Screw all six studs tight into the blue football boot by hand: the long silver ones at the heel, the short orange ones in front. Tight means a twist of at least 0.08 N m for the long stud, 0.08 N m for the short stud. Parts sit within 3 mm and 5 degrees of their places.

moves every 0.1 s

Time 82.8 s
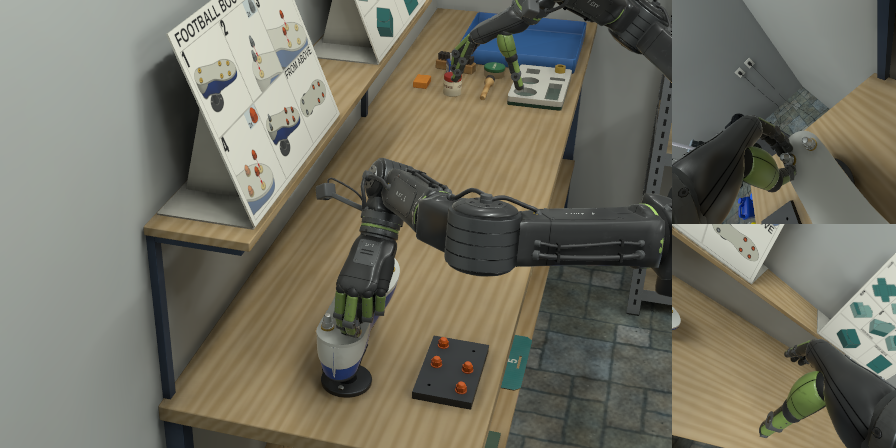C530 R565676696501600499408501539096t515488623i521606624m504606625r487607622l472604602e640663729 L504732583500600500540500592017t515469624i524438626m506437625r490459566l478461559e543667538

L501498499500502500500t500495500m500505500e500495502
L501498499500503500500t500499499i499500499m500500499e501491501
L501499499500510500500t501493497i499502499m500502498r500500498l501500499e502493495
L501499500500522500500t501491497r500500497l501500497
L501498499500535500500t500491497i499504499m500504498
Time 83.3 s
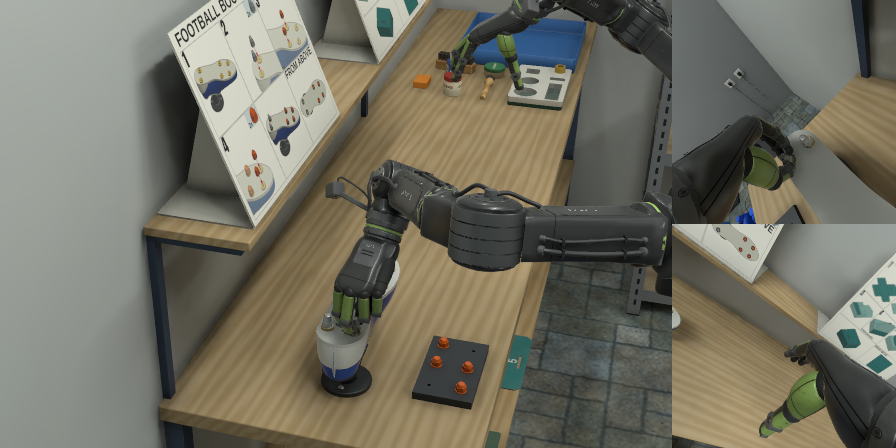C530 R565676696501600499408501539096t515488623i521606624m504606625r487607622l472604602e640663729 L504732583500600500556500583010t516466624i524441625m506440624r490459564l479461558e544664535

L501498499500545500500m500503499r500500497
L500498499500550500500m500504499r500500497l500500498
L500498499501552500500t500490497i499505499l500500498
L501498499501552500500t500489497m500505499r500500497l501499498
L501498499500552500500t500488496l501499498e522506462
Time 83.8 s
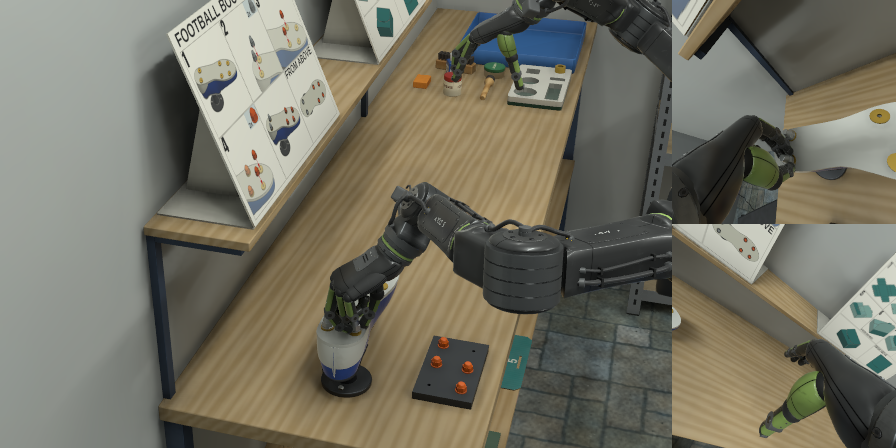C530 R565676696500600499408501539096t515488623i521606624m504606625r487607622l472604602e640663729 L504732583501600500600499505009t516466624i523442625m506441625r490460560l479460554e553666513

L500498499500549500500t500487496i499506498r500499497l500499498
L500499499501543500500m499505498l500500498
L500499499501538500500r500499498l500499498e510501487
L500499499501536500500
L500499499501534500500
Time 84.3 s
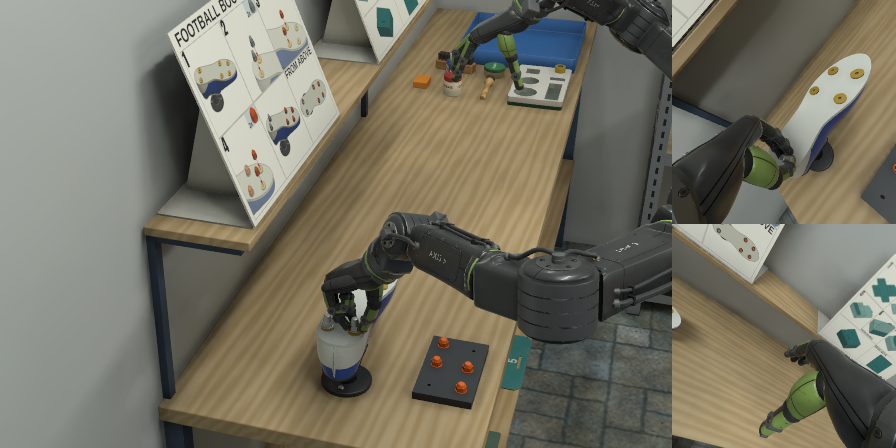C530 R565676696501600499408501539096t515488623i521606624m504606625r487607622l472604602e640663729 L504732583500600499573499431008t516465624i523443625m506441625r490459557l479459551e561668502

L500499499501533499500t499487496r499499499l500499499
L499499500501534499500
L499499500501536500500e490515511
L500498500500538500500e487522514
L500499500500543499500
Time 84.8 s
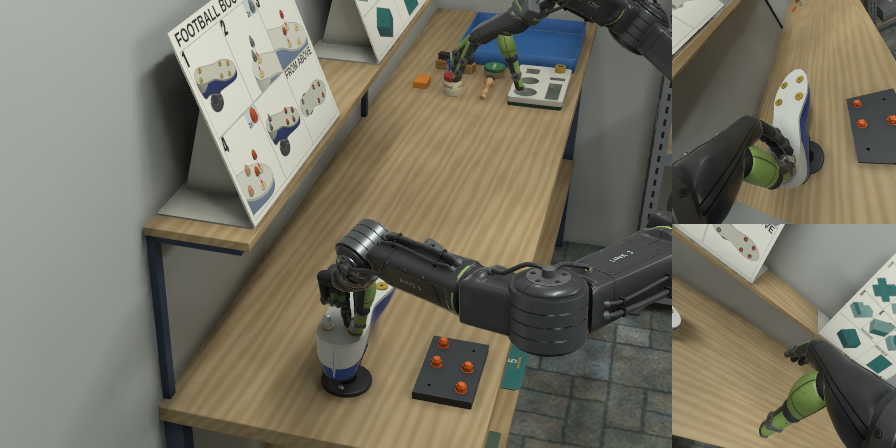C530 R565676696501600499408501539096t515488623i521606624m504606625r487607622l472604602e640664729 L504731583499600499515499401008t516465624i523443625m506441625r490458556l478458551e557675506

L499499500500548499500
L500499501501551499500
L500499501501551499500
L501499502500535499500t498488496r500499499
L501499502500514499500
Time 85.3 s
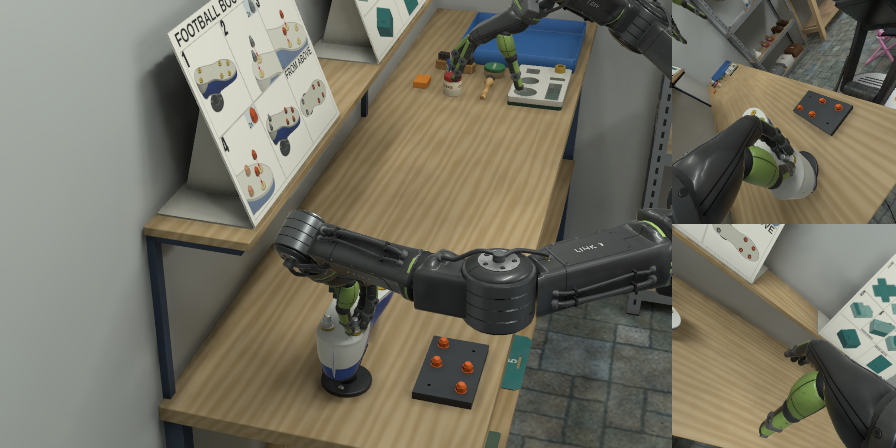C530 R565676696501600499408501539096t515488623i521606624m504606625r487607622l472604602e640663729 L503732582500600500436500423008t516465624i523442625m506441624r490458556l478458551e547679525

hold
hold
L501499502499498500500t498490497i499505499m500504499
L501499502499492500500t499496499i500502500m500502500e503497494
L501499501500476500500t500501500i500499500m500499500
